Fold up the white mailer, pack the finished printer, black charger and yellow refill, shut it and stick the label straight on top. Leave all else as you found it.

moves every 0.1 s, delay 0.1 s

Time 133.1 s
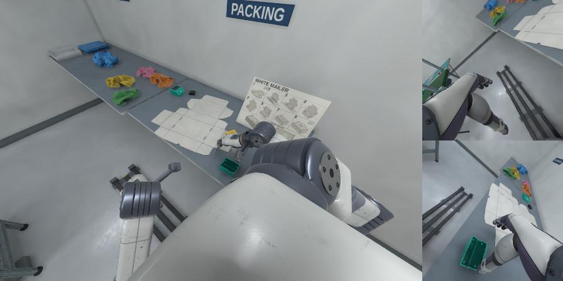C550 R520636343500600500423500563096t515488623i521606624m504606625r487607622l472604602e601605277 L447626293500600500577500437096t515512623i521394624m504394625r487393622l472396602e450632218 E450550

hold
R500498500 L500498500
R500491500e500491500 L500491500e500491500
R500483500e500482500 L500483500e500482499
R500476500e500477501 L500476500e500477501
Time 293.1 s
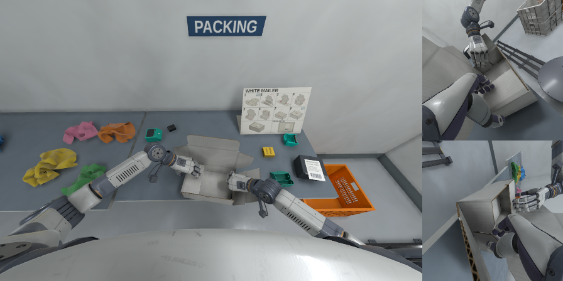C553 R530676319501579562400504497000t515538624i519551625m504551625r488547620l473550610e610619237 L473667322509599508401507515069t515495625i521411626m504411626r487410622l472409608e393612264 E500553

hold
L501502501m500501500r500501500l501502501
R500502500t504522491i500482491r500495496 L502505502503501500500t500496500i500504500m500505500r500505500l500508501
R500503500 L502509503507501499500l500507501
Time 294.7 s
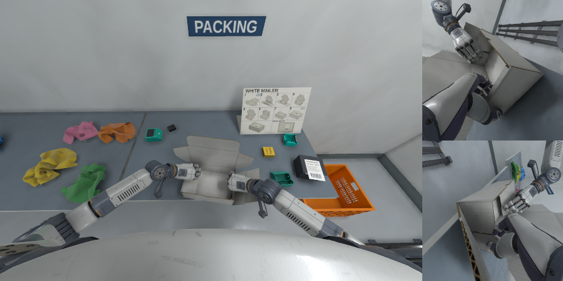C553 R530676319501578562400504497000t515538624i519551625m504550624r488547619l473550610e610619237 L474679329509584553401501516048t515480625i521414625m504420626r487432622l472431609e393616253 E500553

L497507505508499500500t500496500r500501500l500505500
L496507504507499499500t500496500l500505500
L496505504505500499500t500495500l500505500
L496504504504500499500l501506500
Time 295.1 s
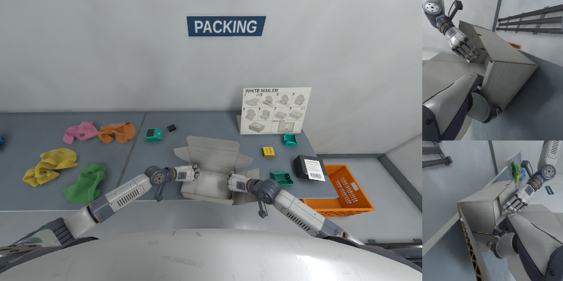C553 R530677319501578562400504497000t514538624i518551624m504550624r488547619l473550610e610619237 L473680330510579560401500516043t515476625i521415625m504420626r487431622l472436609e392616250 E500553

L498503504503500500500t500495500l501506500
L499503503t500495500l500506500
L498502502l500505500
L498501502t499500500r500498500l499500500
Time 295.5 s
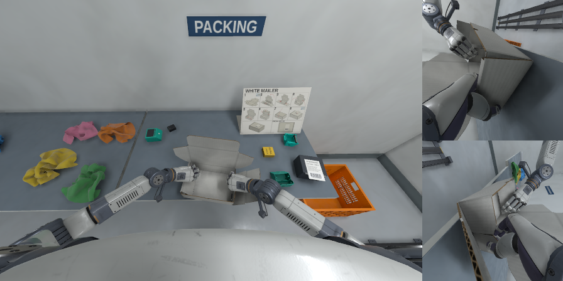C553 R530677319501578562400504497000t514538624i518551624m504550624r488547619l473550610e610619237 L472681331510577563401500516038t515471625i521415625m504420626r487431622l472442610e392616250 E500553

L497501502t500492497i500505500m500503499r500492499l501479499
L497501502t501483494i500510500m500506499
Lt503476491i500515499m500508499r501496500l501484499
L500500501m500507499r501502500
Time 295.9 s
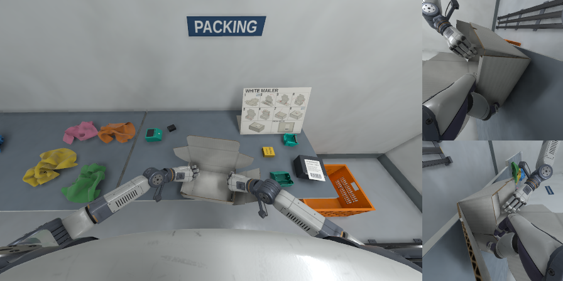C553 R530677319501578562400504497000t514538624i518551624m504550624r488547619l473550610e610619236 L471681331510577563401499516025t515463622i521421625m504424625r487424621l473423609e392616250 E500553

L502499500500500499500t502485495l500501500
Lt502485494i499506499m500503499r500503499l500502500
Rr501498499 Lr500502500
Lt501482493i500507498m500504499r500503500l500502500
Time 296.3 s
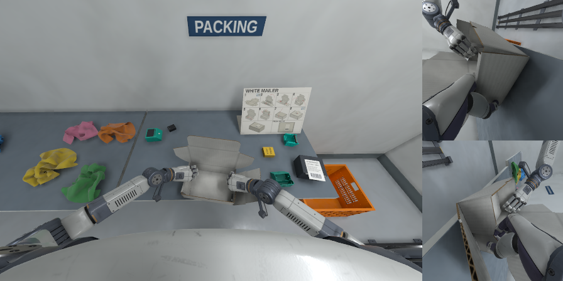C553 R530677319501578562400504497000t514538624i518551624m504550624r488547619l473550610e610619236 L470681332509577563401500515017t516460622i520427625m504429624r488427621l473424609e391616250 E500553

Li500507499l500502500
Lr500503500
Lt501482493m500503500r500503500l500502500
Li500505499m500503500
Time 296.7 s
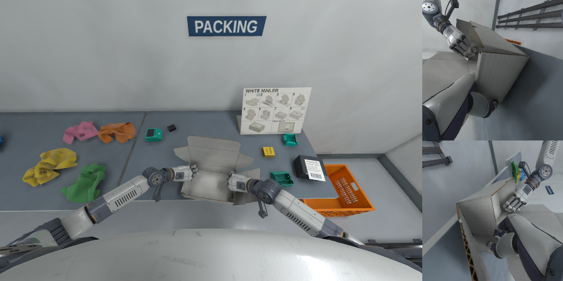C553 R530677319501578562400504497000t514538624i518551624m504550624r489547619l473550610e610619236 L470681332509577563401499515013t516458622i521429625m504431624r488431621l473426609e391616250 E500553

Li500506499m500504500r500502500l500502500
Lt501481492m500504499r500502500
Li500506499m500504499r500502500l500502500
Rt504514495i501488494m501498499r500499499 Lm500504499r500502500
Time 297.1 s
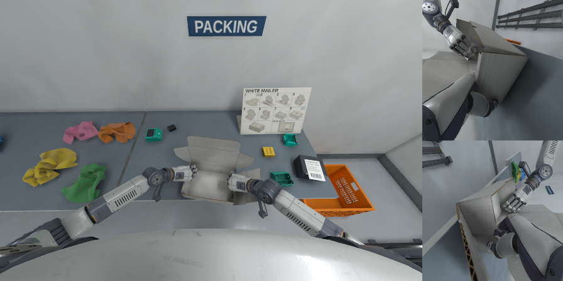C553 R530677319501578562400504497000t514538624i518551624m504550624r489547619l473550610e610619236 L470681332509577563401499515011t516458623i521431625m504432624r488433621l473428609e391616250 E500553

R501502501t501504499i501497499m500499500
Rt500499500i500501500m500501500r500501500l500501500 Ll500501500
R501501500t500497500i500503500m499504500r500504500l500504500
R501499498499501500500t500495499i499507500m500507500r500507501l500506500 Lt501481492i500507499m500505499r500502499l500501500
R502496493495504501500t500484500i500515501m500517501r500517502l500522500 Li500507498r500503499
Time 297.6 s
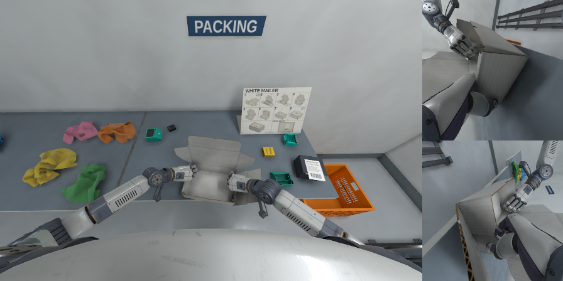C553 R530677318502579561400504497005t514534624i518554624m503553624r489551619l473553610e610619236 L471681331509577562401500515010t515456622i521431625m504432625r488433622l473429609e391616250 E500553

R503494487492507503500t501483500i502516501m500515501l499516500 Lt500490496i500502499m500504499r500503499
R501494483492508503500t501489500m500512501l500510500 Lt501489495i500503499
R500496482492508502500t501500500i502505500r499509501l500506499 L500500500t501486494i500504499m500505498l500501500
R498496482493506502500 Lt502484493i500506499
